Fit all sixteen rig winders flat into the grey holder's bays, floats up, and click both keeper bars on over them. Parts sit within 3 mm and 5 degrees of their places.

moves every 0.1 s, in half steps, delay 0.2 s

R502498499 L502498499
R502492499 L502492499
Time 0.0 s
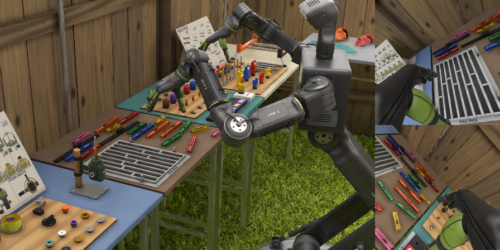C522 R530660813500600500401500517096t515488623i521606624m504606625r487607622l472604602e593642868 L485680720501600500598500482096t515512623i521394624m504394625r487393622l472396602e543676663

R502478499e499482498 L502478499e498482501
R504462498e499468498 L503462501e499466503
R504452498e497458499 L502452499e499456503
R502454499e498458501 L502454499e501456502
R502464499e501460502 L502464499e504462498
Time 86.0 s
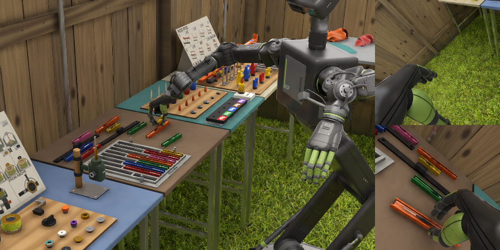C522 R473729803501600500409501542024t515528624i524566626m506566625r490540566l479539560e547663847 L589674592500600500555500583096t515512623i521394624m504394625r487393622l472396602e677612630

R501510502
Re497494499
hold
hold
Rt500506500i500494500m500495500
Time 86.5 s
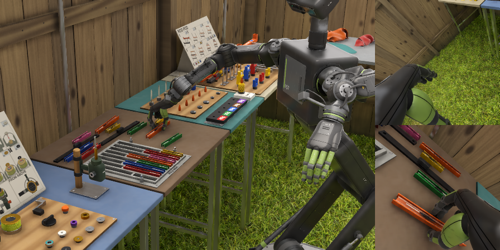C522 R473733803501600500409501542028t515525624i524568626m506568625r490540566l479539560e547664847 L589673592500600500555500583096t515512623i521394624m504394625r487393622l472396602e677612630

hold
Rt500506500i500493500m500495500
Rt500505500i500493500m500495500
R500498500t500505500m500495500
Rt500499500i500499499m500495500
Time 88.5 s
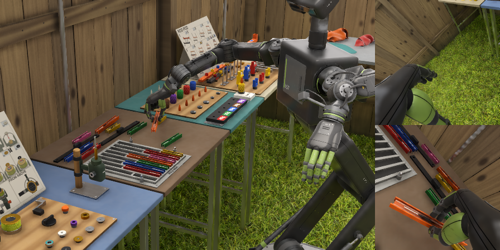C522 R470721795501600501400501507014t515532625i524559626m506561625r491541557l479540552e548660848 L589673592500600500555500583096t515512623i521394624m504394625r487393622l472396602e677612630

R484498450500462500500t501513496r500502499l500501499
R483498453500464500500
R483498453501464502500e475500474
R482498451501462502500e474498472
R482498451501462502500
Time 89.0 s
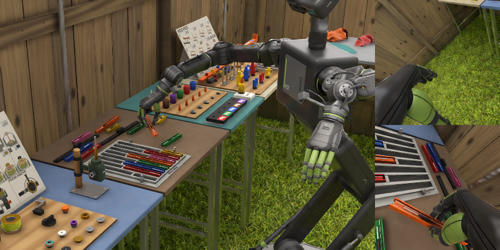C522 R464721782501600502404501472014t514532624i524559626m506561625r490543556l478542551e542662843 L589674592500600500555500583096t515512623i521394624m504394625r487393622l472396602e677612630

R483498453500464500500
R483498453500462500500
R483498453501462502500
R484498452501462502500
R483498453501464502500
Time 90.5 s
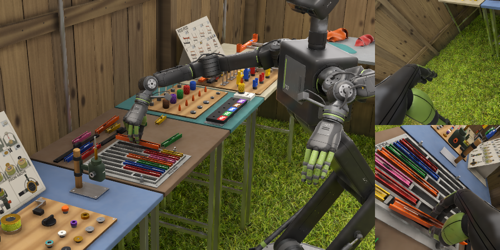C522 R455727756497600503458501409014t514532624i524559626m506561625r490543556l478542551e527668817 L589674592500600500555500583096t515512623i521394624m504394625r487393622l472396602e677612630

hold
hold
R502496504
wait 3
R500500500498506496500
R500504500496510495500
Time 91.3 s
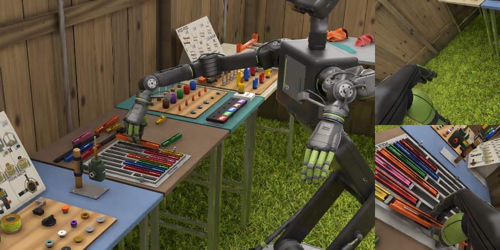C522 R455726756497600503458501409014t514532624i524559626m506561625r490543556l478542551e527668817 L589674592500600500555500583096t515512623i521394624m504394625r487393622l472396602e677612630

R502508499497508497500
R503510501
R504512500
R504512500
R506510499
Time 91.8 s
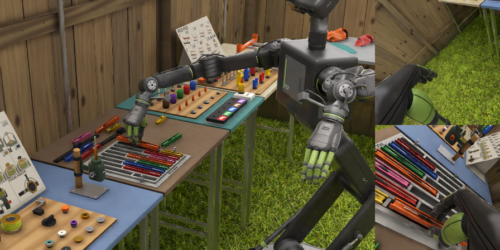C522 R455728756500600501453501412014t514532624i524559626m506561625r490543556l478542551e527669817 L589674592500600500555500583096t515512623i521394624m504394625r487393622l472396602e677612630

R506506499
R504502500
hold
hold
Rt501506499i499496499m500498499
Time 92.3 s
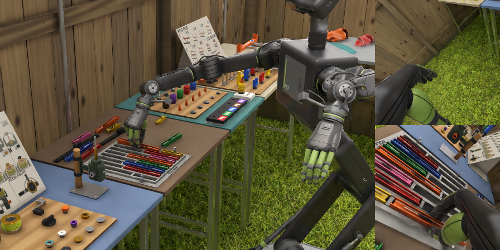C522 R456731755500600501453501412014t514532624i524559626m506561625r490543556l478542551e528670817 L589674592500600500555500583096t515512623i521394624m504394625r487393622l472396602e677612630

Rt501500500i500499500m500499500
Rt500498500i500502500m500502500
Rt500497500i500503500m500503500
hold
Rt501499500i500504500r500500501l500500501
Rt501501500i500503499r500498504l500498504
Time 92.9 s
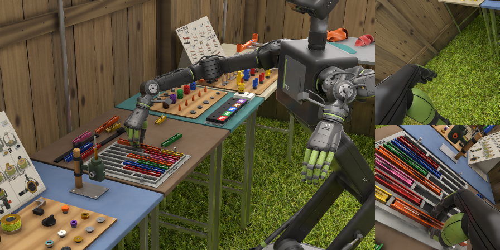C522 R456731755500600501453501412018t514529624i524561626m506563625r490543556l478542551e528671817 L589674592500600500555500583096t515512623i521394624m504394625r487393622l472396602e677612630

Rr500499503l500499503
R501488502i500500499r500498506l501498505
R503468501l500500503e495478509
R501446502r500500504l500500503
R499430503499500498500r500500502l500500502
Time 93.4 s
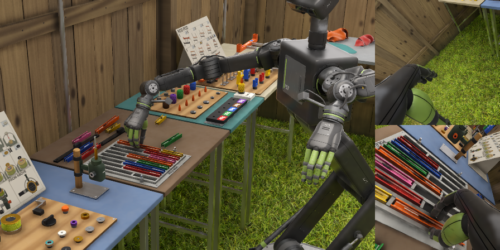C522 R456730755500600501453501412021t515529624i524565625m506564625r490541560l478540555e528670817 L589674592500600500555500583096t515512623i521394624m504394625r487393622l472396602e677612630

R499440503r500500502
R499468503499500498500r500500502
Rl501500501
Rr500500501
hold
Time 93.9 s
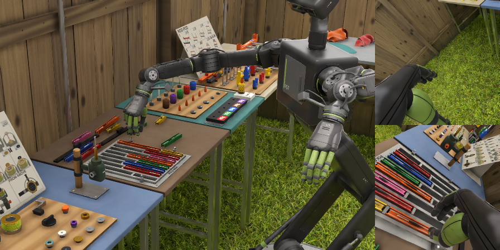C522 R456717755501600501453501412020t515529624i524564625m506564625r490540565l478540558e526664819 L589674592500600500555500583096t515512623i521394624m504394625r487393622l472396602e677612630

Rl500499501
R504498505 B501500500
R507498506 B502501500
R508498507 B504502500
R508500507 B505502500
R508500507 B506502500
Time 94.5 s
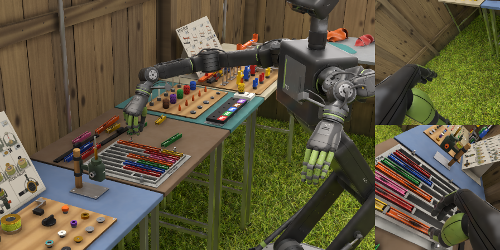C522 R456717756501600500453501412020t515529624i524564625m506564625r490540566l478539560e526664820 L589674592500600500555500583096t515512623i521394624m504394625r487393622l472396602e677612630

R510500508 B506503500
R515498513 B508503500
R517498514 B509503500
R517498514 B510504500
R517500517 B510504500
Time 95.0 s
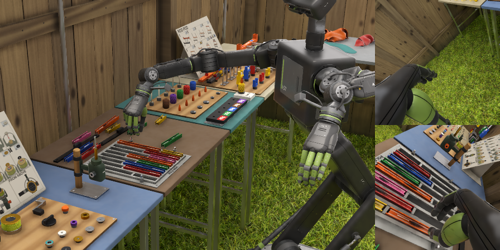C522 R456717756501600501453501412020t515529624i524564625m506564625r490540566l478539560e525664821 L586674589500600500555500583096t515512623i521394624m504394625r487393622l472396602e674612628

R518498516 B511504500
R521496517 B512505501
R522498519 B513506501
R524500518 B514506500
R524498519 B514505500
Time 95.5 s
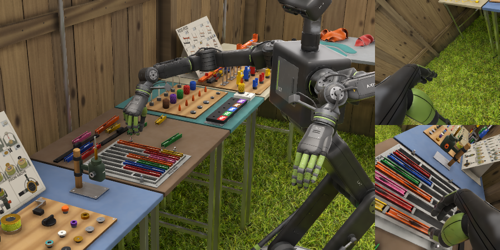C522 R455717756501600500453501412020t515529624i524564625m506564625r490540566l478539560e524664823 L581674585500600500555500583096t515512623i521394624m504394625r487393622l472396602e669612624

R524498519 B514505500
R526498523 B515506500
R526498523 B516506500
R525498521 B516506500
R525500521 B515506500
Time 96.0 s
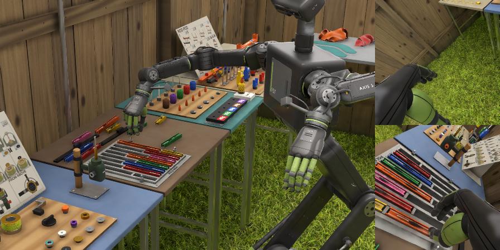C522 R455717756501600500453501412020t515529624i524564625m506564625r490540566l478539560e522663825 L575673580500600500555500583096t515512623i521394624m504394625r487393622l472396602e663612619

R526500523 B516507500
R528498522 B516507501
R527498520 B516506501
R527498520e520484524 B515506500
R525498521 B515506500
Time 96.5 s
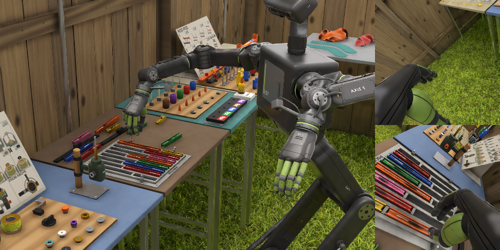C522 R455717755501600500453501412020t515529624i524564625m506564625r490540566l478539560e521661826 L568674574500600500555500583096t515512623i521394624m504394625r487393622l472396602e655612613

R524498522 B515506500
R524500519 B514505500
R524500518 B514505500
R522498519 B513505501
R522498519 B513506501
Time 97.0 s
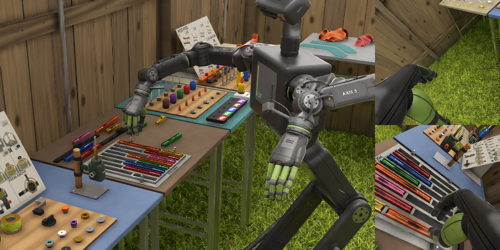C522 R455717755501600500453501412020t515529624i524564625m506564625r490540566l478539560e519658827 L561674569500600500555500583096t515512623i521394624m504394625r487393622l472396602e649612608

R521498517 B512505500
R518498516 B511504500
R517498512 B510504500
R516498515 B509504500
R514500511 B508503500
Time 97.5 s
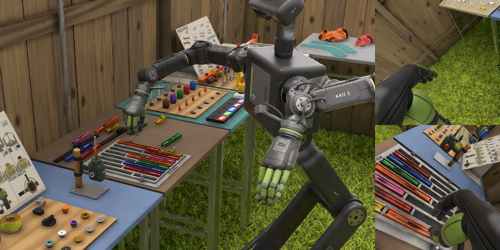C522 R455717755501600500453501411020t515529624i524564625m506564625r490540566l478539560e519656827 L555674564500600500555500583096t515512623i521394624m504394625r487393622l472396602e643612604

R511500510 B507503500
R511500510 B507503500
R510498507 B506502500
R506498504 B504501500
R504498505500502500500 B502501500
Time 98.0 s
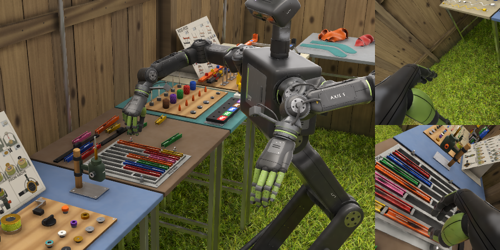C522 R455717755501600500453501411020t515529624i524564625m506564625r490540566l478539560e519655826 L552673562500600500555500583096t515512623i521394624m504394625r487393622l472396602e639612601

R504498505
hold
hold
hold
R499500503500502500500t500499500i500501500m500502500
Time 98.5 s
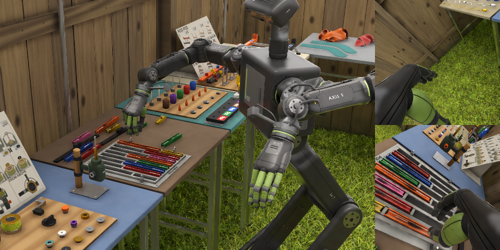C522 R455717755501600500453501412020t515529624i524564625m506564625r490540566l478539560e519654826 L551674561500600500555500583096t515512623i521394624m504394625r487393622l472396602e638612600

R502500510500516500500t500496500i500504500m500504500
R505500520500530500500
R511502539500538500500
R515504557500540500500
R520506577500538500500
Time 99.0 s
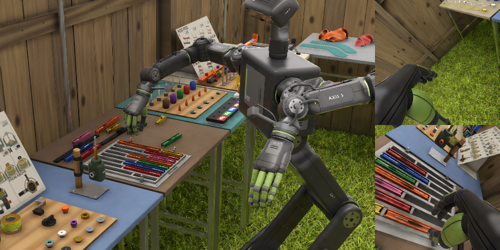C522 R455717757501600500443501418026t515526624i524568625m506567625r490540566l478539560e521653828 L551674561500600500555500583096t515512623i521394624m504394625r487393622l472396602e638612600

R522506589500538500500
R524506595500538500500
R524506595500538500500
R522508595500538500500
R522508595500538500500
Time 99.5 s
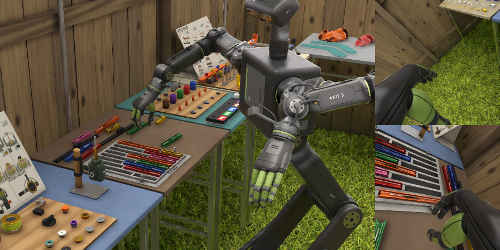C522 R461719778501600500417501444028t515526624i524568625m506568625r490540566l478539560e537643834 L551673561500600500555500583096t515512623i521394624m504394625r487393622l472396602e638612600

R522506595502538499500e548472504
R523506593502538499500e546480503
R522506595500538500500
R521504596500538500500
R522504595502538499500
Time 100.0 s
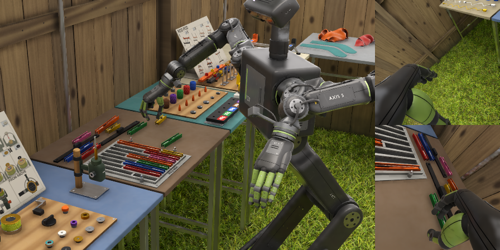C522 R468721804501600500403501477028t515526624i524568625m506568625r490540566l478539560e551634836 L551673561500600500555500583096t515512623i521394624m504394625r487393622l472396602e638612600

R522500591502538499500
R520498581502540499500
R515500566500540500500
R509506544500538500500
R504514527502536499500
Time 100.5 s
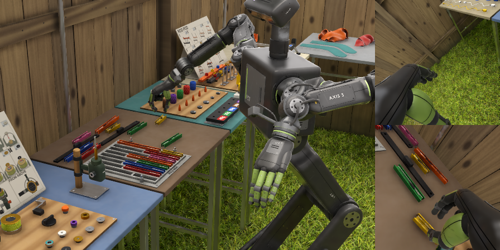C522 R474722829501600500401501514028t515526624i524568625m506568625r490540566l478539560e560630835 L551673561500600500555500583096t515512623i521394624m504394625r487393622l472396602e638612600

R501520511502522499500
R498522501
R499514498
hold
hold
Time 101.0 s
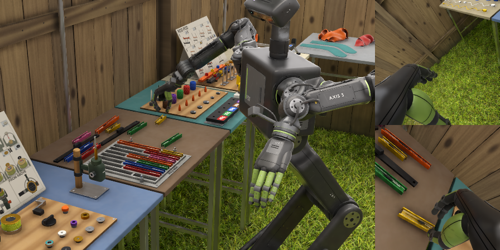C522 R476726836501600501407501538028t515526624i524568625m506568625r490540566l478539560e561635836 L551673561500600500555500583096t515512623i521394624m504394625r487393622l472396602e638612600

hold
hold
R497500499
R497500497
R496500495
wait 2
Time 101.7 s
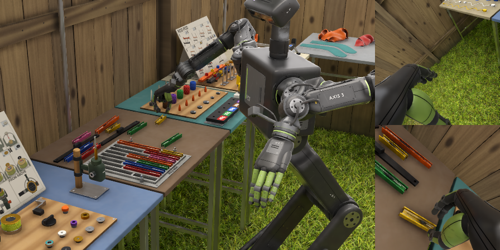C522 R476727835501600501407501537028t515526624i524568625m506568625r490540566l478539560e560635836 L551673561500600500555500583096t515512623i521394624m504394625r487393622l472396602e638612600

R502516499499498498500
R502532499497496499500
R502530499
R500520500
R499510498
